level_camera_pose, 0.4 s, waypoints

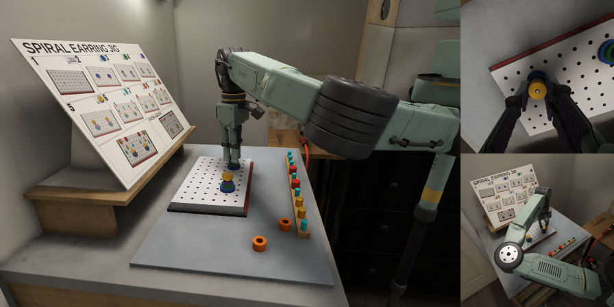R 8 272 659, 0 100 0, -52 0 -85, 22. Base. Camera 345, 0 38 92, 100 1 0
R502568415500600500448500415022 B500500500

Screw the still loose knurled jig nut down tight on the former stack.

R502568414500600500444500417034
